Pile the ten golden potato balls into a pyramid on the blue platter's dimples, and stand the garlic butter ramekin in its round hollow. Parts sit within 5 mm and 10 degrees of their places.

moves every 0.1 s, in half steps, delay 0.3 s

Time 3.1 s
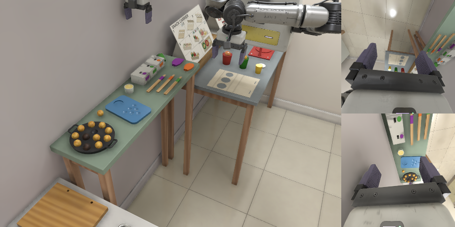C539 R467638579500600500588500453094e545566574 L558646505500600500412500547094e640602494

hold
B503500504
B510500515
B520500530
B530499545
B539498557
B546496566
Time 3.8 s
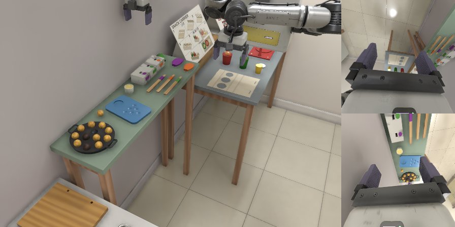C539 R467638570500600500590500457094e545566568 L561647499500600500410500543094e643602491

B550494572
B550491574
B548489573
B544487568
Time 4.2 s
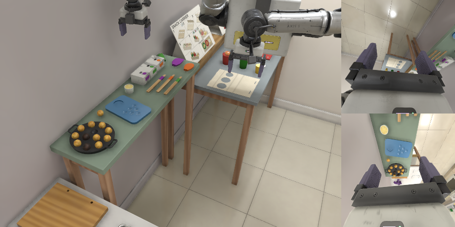C539 R468637526500600500597500474094e545566539 L574646474500600500403500526094e655602482

B538486560
B531487549
B522490536
B512494521
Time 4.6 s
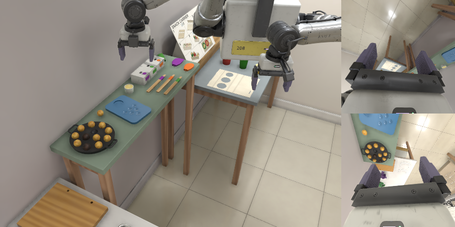C539 R475637482500600500600500494094e548566510 L589646452500600500400500506094e667602476

hold
hold
hold
hold
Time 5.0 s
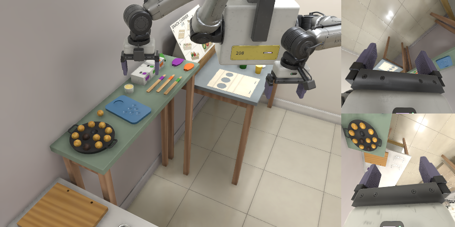C539 R479637467500600500600500502094e549566500 L595646446500600500400500498094e671602475

hold
R485520504500516500460
R467544509500532500460
R454564514500540500460
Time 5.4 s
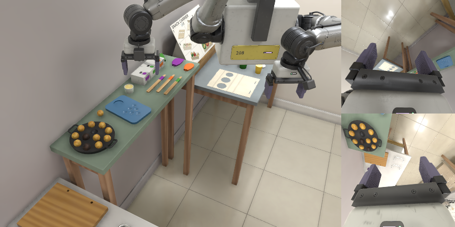C539 R479637467500600500600500501094e549566500 L594646446500600500400500499094e671602475

R446576517500540500500e448532460
R445584517500540500500e440534462
R445586517500540500500e438540463
R446586517500538500500e440546462
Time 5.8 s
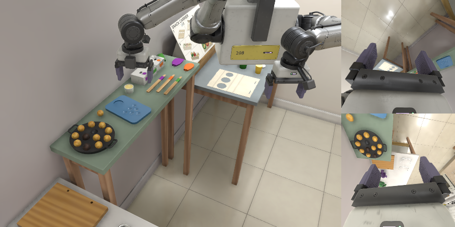C539 R470650470500600500597500475094e542572493 L594646446500600500400500499094e671602475

R448586514500538500460e439550465
R450588514501540502460e439552467
R452590515501540502500
R452590515498538501500
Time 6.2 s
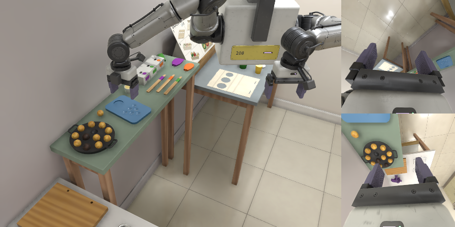C539 R459668473501600500586499449067e528582485 L594646446500600500400500499094e671602475

R454588514498538501500
R459578511500540500500
R467566509500540500500e457552487
R477548506500538500500e471538491
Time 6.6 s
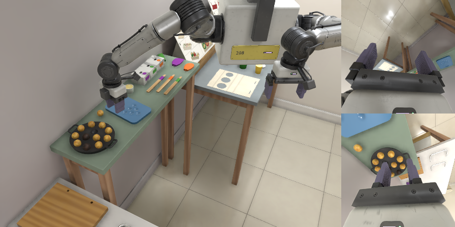C539 R448687476500600500567500426036e515594479 L594646446500600500400500499094e671602475

R485530504501536502500e486526493
R494514502500522500500e497516495
R498504501498508501500e499504498
hold
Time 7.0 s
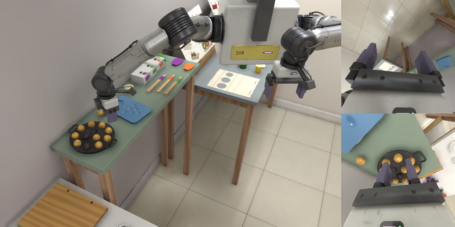C539 R443698478500600500544500410036e509604476 L594646446500600500400500499094e671602475

R502500499500500500500
R502500499
hold
hold
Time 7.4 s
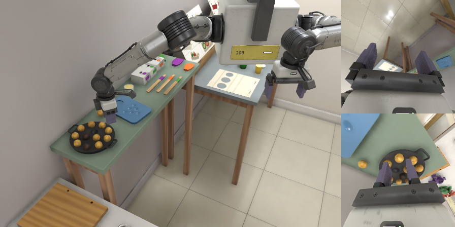C539 R443699478500600500540500409036e509604476 L594646446500600500400500499094e671602475

R499512496500516500500
R500524492500530500500
R500534494500538500500
R499538496501536502500
R499538498501522502500e492526494
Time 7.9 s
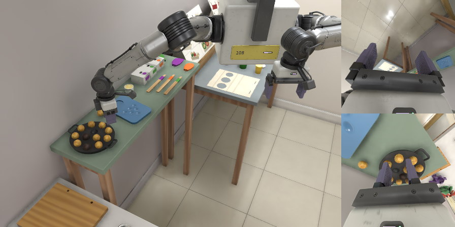C539 R443700477500600500533500406036e509607475 L594646446500600500400500499094e671602475

R499534498
R500530500
R501530502500500500497
R500520500500500500496
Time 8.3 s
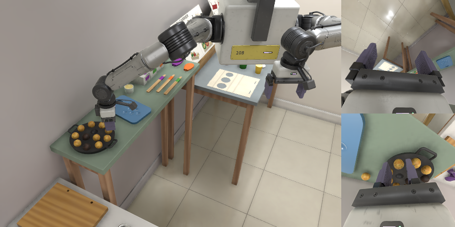C539 R443708476500600500514500401036e508613473 L594646446500600500400500499094e671602475

R500512500
hold
R500502500500500500497
hold
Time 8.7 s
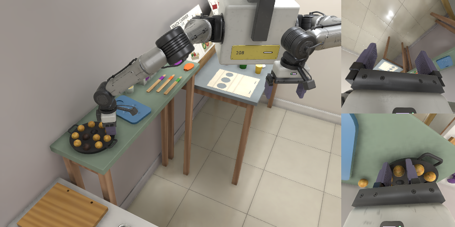C539 R443713476500600500514500401032e507616473 L594646446500600500400500499094e671602475

R500498500500500500497
hold
R500500500
hold
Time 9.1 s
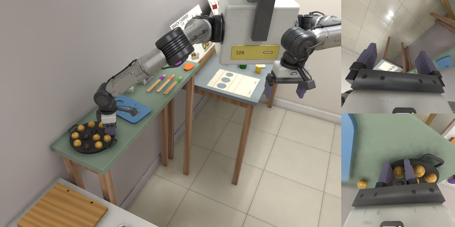C539 R443714476500600500514500401028e507616473 L594646446500600500400500499094e671602475

R500500500500500500497
R500500500500500500496
hold
hold
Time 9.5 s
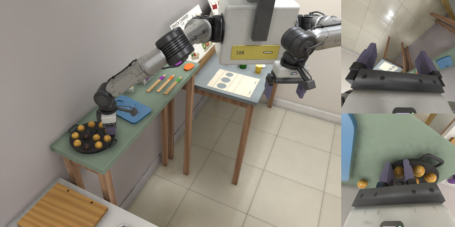C539 R443714476500600500514500401025e507616473 L594646446500600500400500499094e671602475

hold
R500490500
R500478500
R499464498
R501456502
R509462518500504500500e509462510
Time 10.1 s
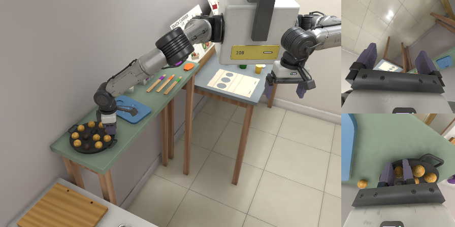C539 R443712476500600500514500401023e508615473 L594646446500600500400500499094e671602475

R519476538500506500500e505464511
R527488561500510500500e505466511
R534492574500512500500e503468512
R538498579499512498500e497468513
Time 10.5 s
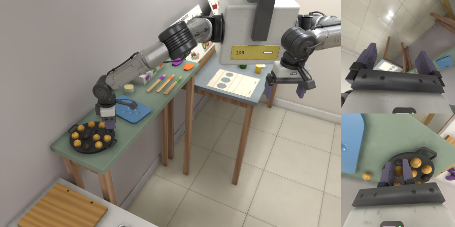C539 R444704479500600500512500401023e510608474 L594646446500600500400500499094e671602475

R536502579500512500500e490472515
R536508579502512499500e484478517
R535514577502512499500
R533516568500510500500
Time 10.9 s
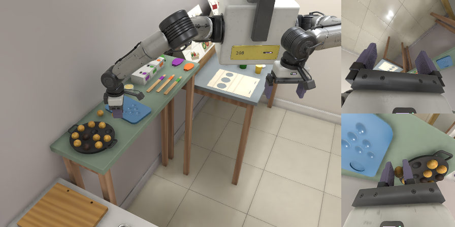C539 R451703494500600500504500400023e509602477 L594646446500600500400500499094e671602475

R526516557500510500500
R519514538
R511512524502504499500
R505508511
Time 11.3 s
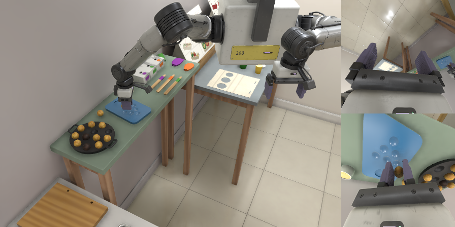C539 R458706509499600500496500400023e504599480 L594646446500600500400500499094e671602475

hold
R500500500
hold
hold
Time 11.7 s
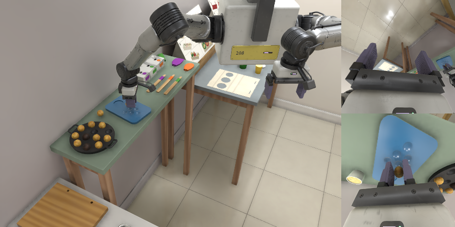C539 R460708514500600501493501400023e502600481 L594646446500600500400500499094e671602475

R498514501498502499500
R499526502
R499524502
R500514500500500500513
hold
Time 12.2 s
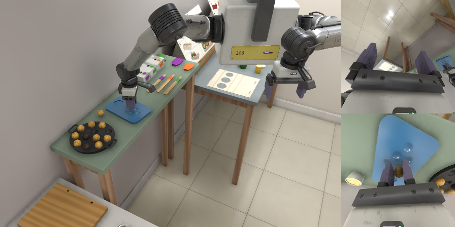C539 R460711514500600500492500400023e500602481 L594646446500600500400500499094e671602475

hold
hold
hold
hold
hold
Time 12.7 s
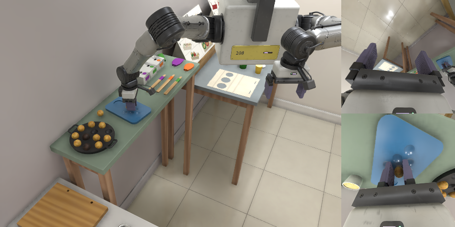C539 R460713514500600500492500400023e499603481 L594646446500600500400500499094e671602475

hold
hold
hold
hold
hold
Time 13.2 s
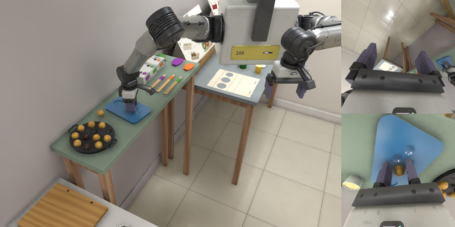C539 R460713514500600500492500400036e499603481 L594646446500600500400500499094e671602475

R500492500
R500480500
R500468500
R498462494
R493468473
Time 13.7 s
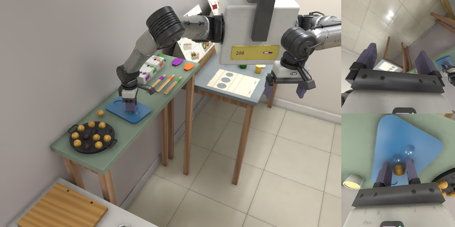C539 R460711514500600500492500400036e500602481 L594646446500600500400500499094e671602475

R484478448500502500500e529490492
R473486422
R468492403500504500500
R466496395500504500500
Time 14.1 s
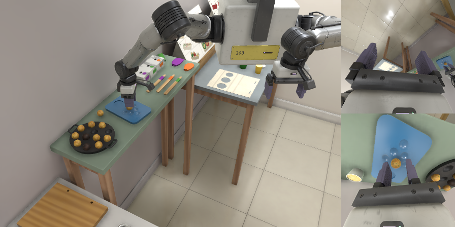C539 R458704509500600500492500400036e506598480 L594646446500600500400500499094e671602475

R466500395500504500500
R466504397500504500500e511538480
R467508399498504501500e504540484
R469510409498504501500e498542486
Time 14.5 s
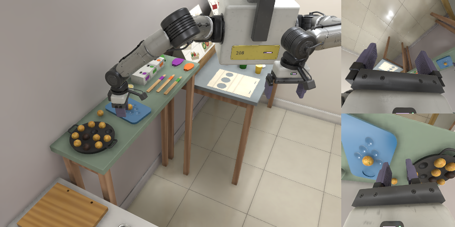C539 R451703488500600500489500401036e513605475 L594646446500600500400500499094e671602475

R473514424e495540489
R481512445498502501500e492528494
R487512466e491522496
R494506485500502500500e498510499
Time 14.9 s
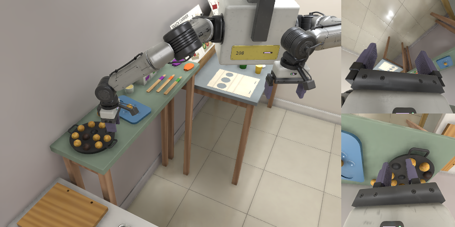C539 R445705468501600500487500401036e513613472 L594646446500600500400500499094e671602475

hold
hold
hold
hold
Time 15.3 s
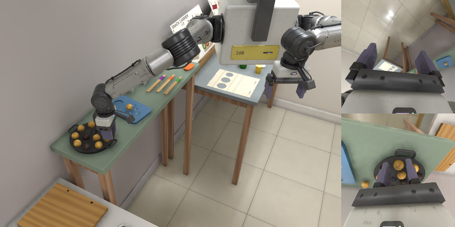C539 R443707464501600500486500401036e512616471 L594646446500600500400500499094e671602475

R500512500
R500524500
R500530500
R500528500500500500497
R500520500
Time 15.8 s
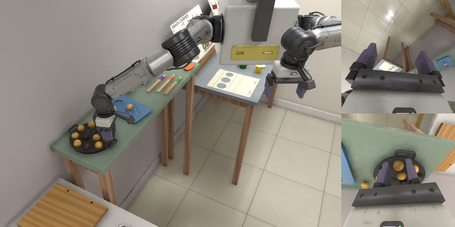C539 R443709464500600500486500401036e511618471 L594646446500600500400500499094e671602475

R500510500
R501508502501500502496
hold
R501508504501500502497
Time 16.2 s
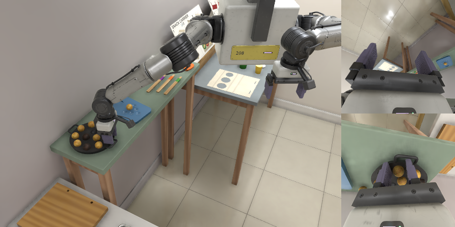C539 R443712464501600499486499401033e511620471 L594646446500600500400500499094e671602475

hold
R502506501502500499497
R502502499
hold
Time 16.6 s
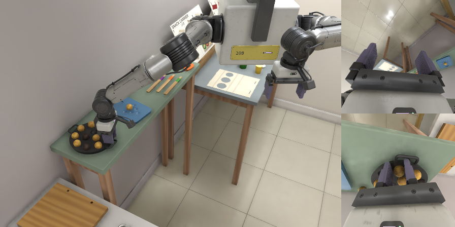C539 R443713464500600499486499401029e511621470 L594646446500600500400500499094e671602475

hold
R500500500500500500497
R500500500500500500496
hold
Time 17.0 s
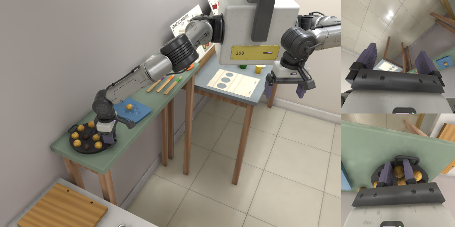C539 R443713464500600500486500401027e511621470 L594646446500600500400500499094e671602475

hold
R500490500
R500480500
R500464500
R501454504e508464506
